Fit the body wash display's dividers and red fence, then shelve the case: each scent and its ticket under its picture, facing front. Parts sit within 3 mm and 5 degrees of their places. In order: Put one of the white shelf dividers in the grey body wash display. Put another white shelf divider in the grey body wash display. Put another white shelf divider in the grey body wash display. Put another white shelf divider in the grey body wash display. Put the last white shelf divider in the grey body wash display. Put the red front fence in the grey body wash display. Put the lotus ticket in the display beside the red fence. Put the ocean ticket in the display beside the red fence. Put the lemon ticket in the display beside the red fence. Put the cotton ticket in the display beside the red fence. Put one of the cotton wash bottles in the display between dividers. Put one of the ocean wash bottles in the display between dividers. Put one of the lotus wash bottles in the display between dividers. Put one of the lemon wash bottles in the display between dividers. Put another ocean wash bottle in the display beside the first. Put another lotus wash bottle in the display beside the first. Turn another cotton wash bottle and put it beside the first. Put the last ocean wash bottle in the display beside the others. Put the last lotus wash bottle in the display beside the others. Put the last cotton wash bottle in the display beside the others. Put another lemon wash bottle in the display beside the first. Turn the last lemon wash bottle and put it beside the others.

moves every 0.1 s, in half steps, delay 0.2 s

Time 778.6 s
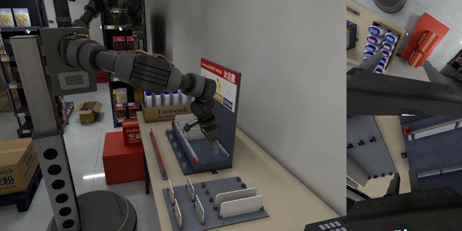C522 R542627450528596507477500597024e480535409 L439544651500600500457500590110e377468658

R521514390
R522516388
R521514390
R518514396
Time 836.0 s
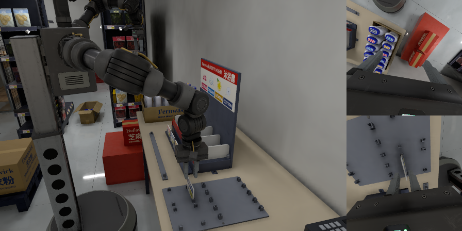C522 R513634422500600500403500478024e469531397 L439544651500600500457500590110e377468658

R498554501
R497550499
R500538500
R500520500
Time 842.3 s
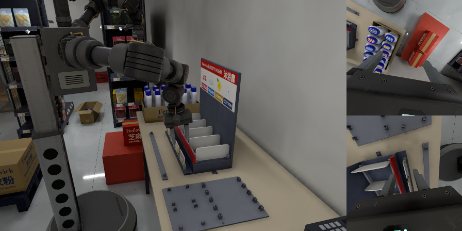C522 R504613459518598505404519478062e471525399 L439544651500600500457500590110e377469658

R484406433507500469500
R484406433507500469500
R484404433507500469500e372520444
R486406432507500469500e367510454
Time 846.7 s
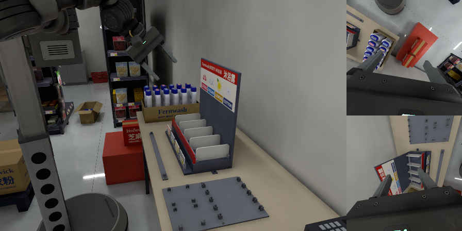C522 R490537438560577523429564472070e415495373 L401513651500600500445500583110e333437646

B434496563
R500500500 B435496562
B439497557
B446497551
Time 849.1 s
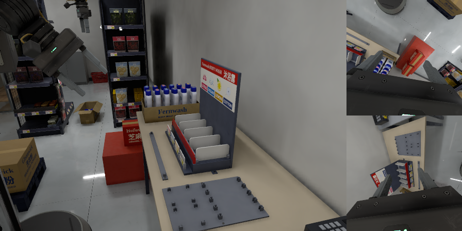C522 R442537385562576517426565480070e356495328 L375513606500600500453500588110e318437610

B499499415
B499499414
B499499414
B499499415
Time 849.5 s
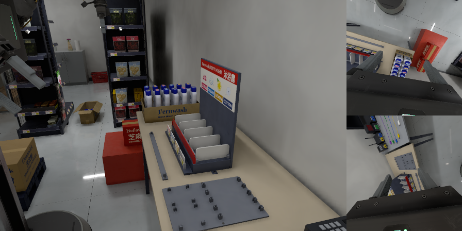C522 R413537351564576499424564501070e319495320 L410513582500600500480500598110e352437603

B499499418
B499499422
B499499426
B499499428
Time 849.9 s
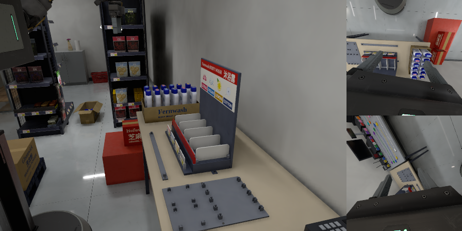C522 R385537331563576485426565518070e281495321 L431513557500600500501500600110e382437588

B499499434
B499499439
L499500503 B499499446
R503500501 B499499452
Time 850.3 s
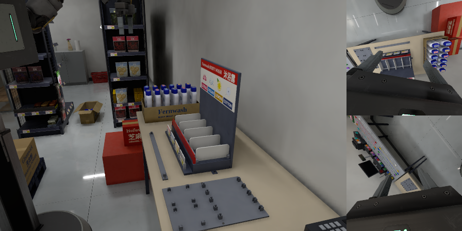C522 R354537318559576473431565533070e252495329 L446513530500600500521500598110e403437571

B499499459
B499499467
L499500503 B500499474
R503498501 B500499482
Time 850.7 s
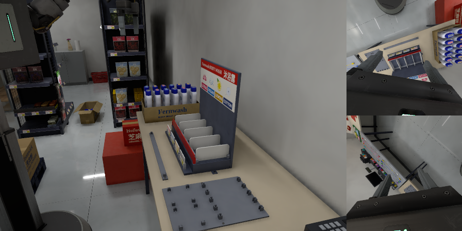C522 R333537313554576465436565542070e235495337 L452513511500600500534500594110e414437558

R504498500500498500500 L500500504 B499499490
B501499500
B510499509
R501500502 B522499523
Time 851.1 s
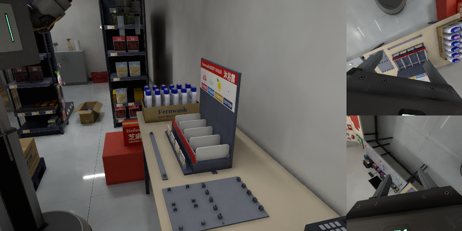C522 R326537312553576463438565544070e230495339 L453513504500600500539500592110e417437555

B535500541
R517504495 B545502559
R519502499 L515508500 B555503568
B562504572
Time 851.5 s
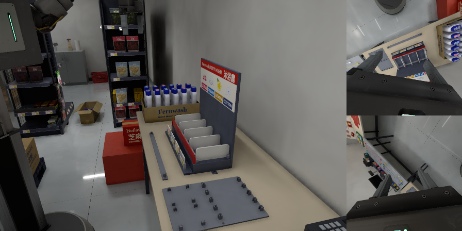C522 R341537309555576466436565541070e251495330 L460512507501600500534500594110e424437558

R505498507 B565505574
B567506576
B566506572
B563506566
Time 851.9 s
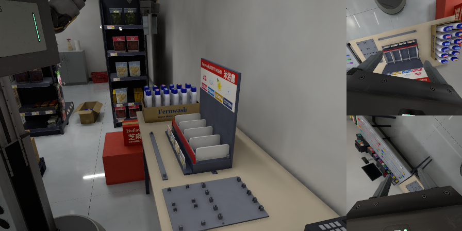C522 R398537310560576477429565528070e306495313 L477513527500600500516500599110e430437570

B557505559
B549505549
R492496501 B539504537
L491496499 B527503525
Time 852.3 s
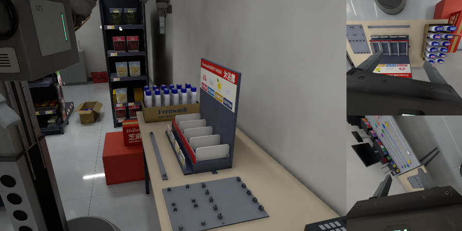C522 R451538321563577488425564515070e357495307 L489513549500600500498500600110e434437582

R488498496 B514503509
R484498493 L491494493
hold
R492498497500500500500
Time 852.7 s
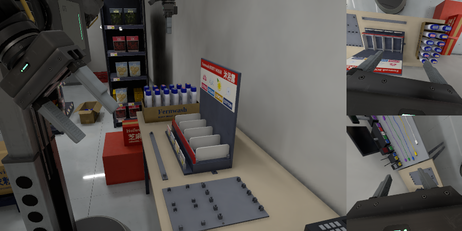C522 R470537328564577492424564510070e371495307 L493514558500600500491500600110e437437585

R501500502
hold
hold
hold
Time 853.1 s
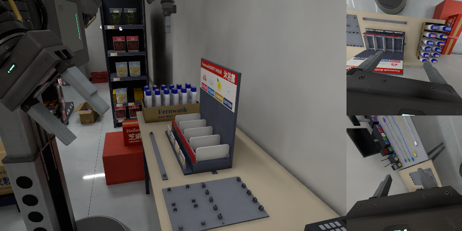C522 R467537327564577492424564510070e370495307 L492513556500600500492500600110e437437585

hold
B500500500
hold
L501500508500502500500
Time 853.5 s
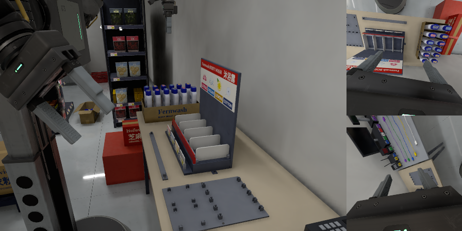C522 R468537327564577492424564510070e371495307 L492513557500600500492500600110e437437585

L500500517501506497500
L497496525503508497500e483492505
L494494533504512494500e474486506
L492490540506516493500e469484508
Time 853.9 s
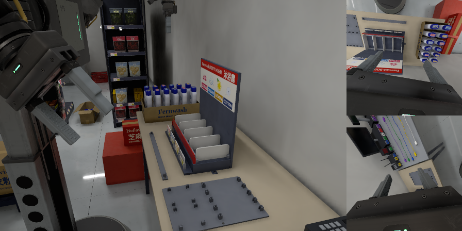C522 R468537328564577492424564510070e371495307 L492513560501600501495499600110e435437586

L488490550506520493500e460486514
L487490559506522493500e455486516
L484492567507526491500e445486520
L478492574509530490500e439486520
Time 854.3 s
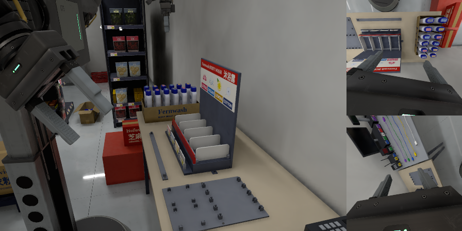C522 R468537327564577492424564510070e371495307 L490511569506600504508496600110e427434589

L470494577509532490500e433488521
L465494579510534492500e427490523
L461498580509538490500e422496525
L457504582509544490500e417504529
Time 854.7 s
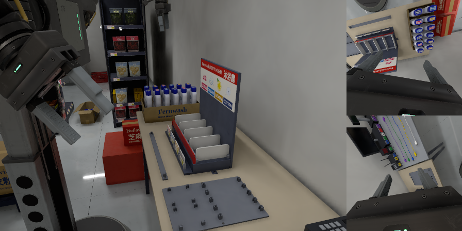C522 R468537327564577492424564510070e371495307 L486510582513599507526490596110e414431593

L454514583510548487500e411514531
L453520577510550487500e411522531
L451530571510554487500e412530533
L451538561510556487500e416536532
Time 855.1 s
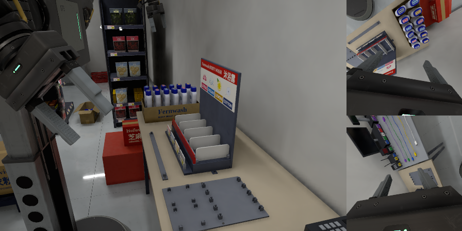C522 R468537327564577492424564510070e371495307 L477511599524597507553481583110e396434600

L455546548511558485500e418544531
L460556535512560482500e422554531
L466562522514564481500e428562531
L475566512516564481500
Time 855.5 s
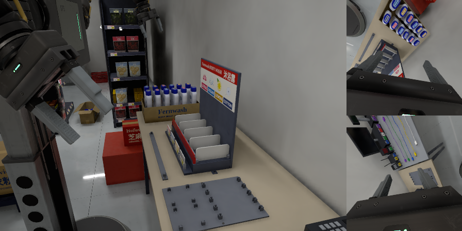C522 R468537327564577492424564510070e371495307 L468519611536593502578469554110e379443606

L485568506518562480500
L493568503522560480500e461572526
L489574504529556482500e468574523
L481580512536550488500e469568519
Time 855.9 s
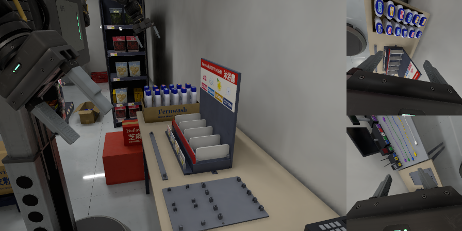C522 R468537328564577492424564510070e371495307 L463533613547588493588454513110e369457612

L472584516540544492500e476560514
L470582512542542496500e481558512
L474578504540542499500e485556510
L477576496539542501500e491554510
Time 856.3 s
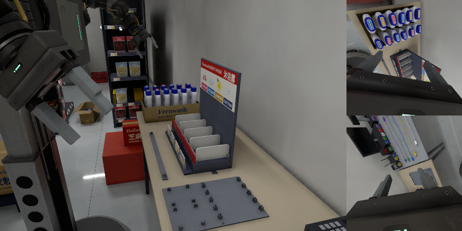C522 R468537327564577492424564510070e371495307 L460549615553585497581449471110e364469616

L481572490538542504500e497550510
L486564486536540505500e499546509
L487558484532538504500e499544507
L489552483530538505500e500540506
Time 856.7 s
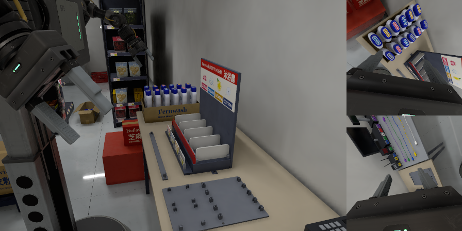C522 R468537327564577492424564510070e371495307 L455564614553585505567462436110e362480618

L491546482528536506500e507534506
L493540481528532506500e509530505
L495534483524530506500e506528504
L495528483522526506500e508524503
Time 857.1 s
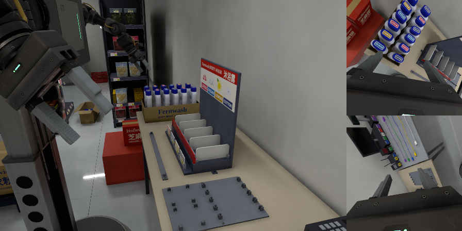C522 R468537327564577492424564510070e371495307 L453574611552585509549480415110e363487619

L495522487517522506500e509520505
L496520489515518505500e507514501
L499514492512516502500e503512503
L497512493508512503500
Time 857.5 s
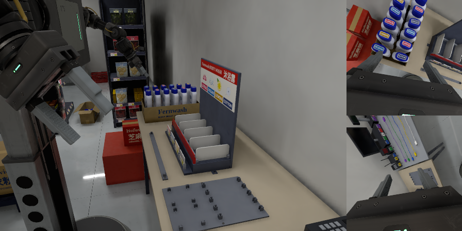C522 R468537327564577492424564510070e371495307 L452580608550585513533494406110e365491619

L499504496505506502500
L497502499503502501500
hold
hold
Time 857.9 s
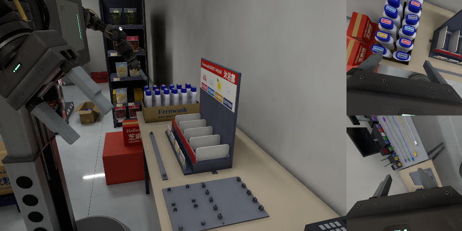C522 R468537327564577492424564510070e371495307 L452581607550585514527500404110e366492620

L500500500
hold
L500506500500500500472
L500516500
L500534500
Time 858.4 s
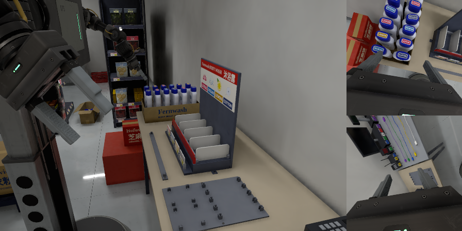C522 R468537327564577492424564510070e371495307 L452582607550585514526500404110e366492620

L500558500
L500568500
L500556500
L500536500
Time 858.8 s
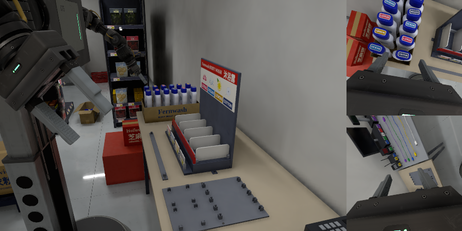C522 R468537327564577492424564510070e371495307 L452592607550585514526500404082e371494621

hold
hold
hold
hold
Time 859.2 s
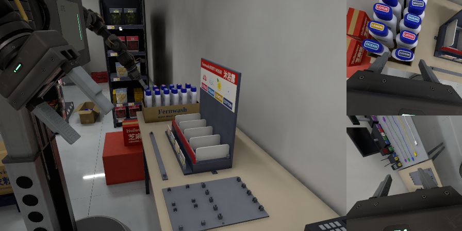C522 R468537327564577492424564510070e371495307 L452597607550585514526500404082e374496621

hold
hold
hold
hold
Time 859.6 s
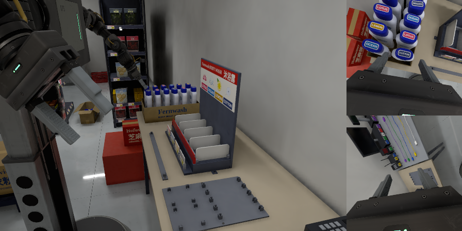C522 R468537327564577492424564510070e371495307 L452596607550585514526500404082e374496621

L504512500
L512524502
L519540505500502500500
L523548508
L520546507
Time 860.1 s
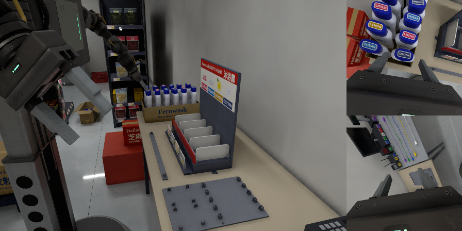C522 R468537327564577492424564510070e371495307 L454601607550585514526500403082e378497622

L515534505
L508518503
hold
hold
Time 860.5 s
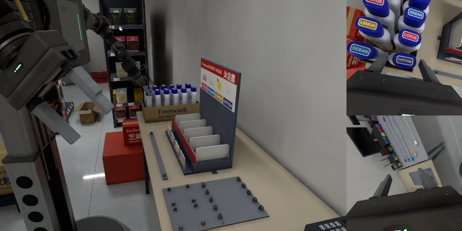C522 R468537328564577492424564510070e371495307 L457608608550585513526500403082e385501622

L499498498500500500469
hold
hold
hold
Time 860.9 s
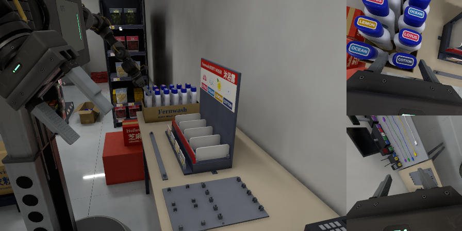C522 R468537327564577492424564510070e371495307 L457608608550585513526500403080e385501622

hold
hold
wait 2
L500486500500500500490
L500468500
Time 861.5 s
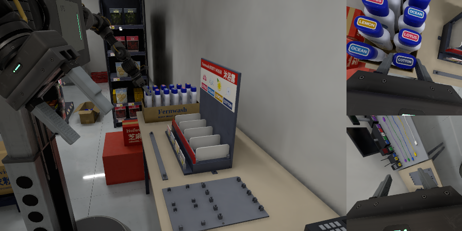C522 R468537327564577492424564510070e371495307 L457608608550585514526500403057e385501622

L500436500
L495406498
L494386496e425472491
L495384493
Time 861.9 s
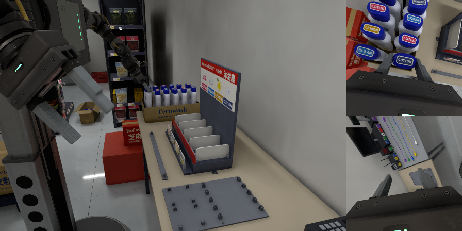C522 R468537328564577491424564510070e371495307 L457598608550586513526500403057e378497622

L505398474
L517416452499502498500
L537450425499504498500
L554480409500504500500
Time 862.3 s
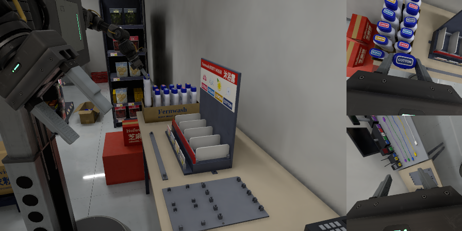C522 R467537328564577492424564510070e371495307 L457577604550586513525500403057e370494621

L569498403500504500500
L580500410
L586500420499502498500e650520487
L589498426e649512474
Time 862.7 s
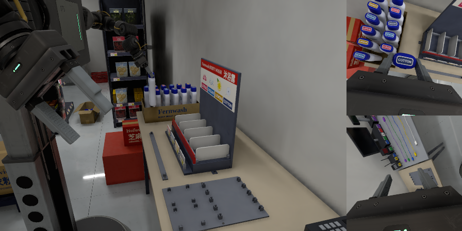C522 R468537328564577492424564510070e371495307 L469575586550586512523501403057e395499622

L587498428e644506461
L587498426
L585498423
L580496416e627492436
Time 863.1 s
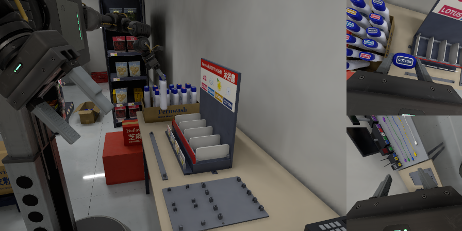C522 R468537328564577492424564510070e371495307 L487576571551585512523500403057e424501615

L573496408e627472425
L566496407e618458414
L561496404e609456407
L559496405e595466404
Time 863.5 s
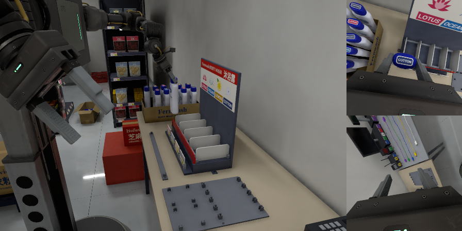C522 R468537328564577491424564510070e371495307 L504576551551585512523500403057e450497600

L561496404e581478403
L562496402e575476397
L563496404e566476396
L561496404e558488397
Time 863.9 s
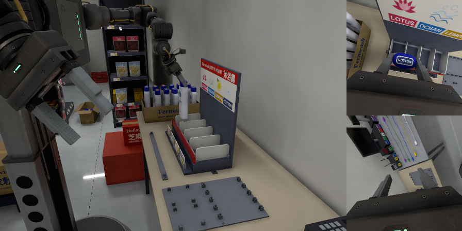C522 R468537327564577491424564510070e371495307 L515576533550586512523500403057e468491579

L560496403e550498398
L560496403
L561496404
L561496404
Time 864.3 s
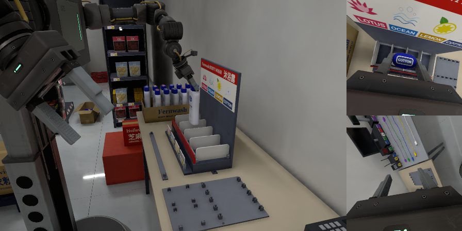C522 R468537327564577492424564510070e371495307 L528576514550586512523501403057e478490558

L560496403
L561496404
L558498408
L553502416
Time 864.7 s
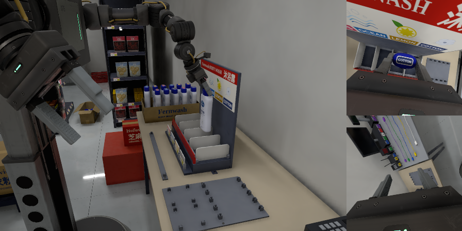C522 R468537327564577492424564510070e371495307 L542576492550586512523500403057e482493537

L539502437
L526502462
L511498485
L502498499
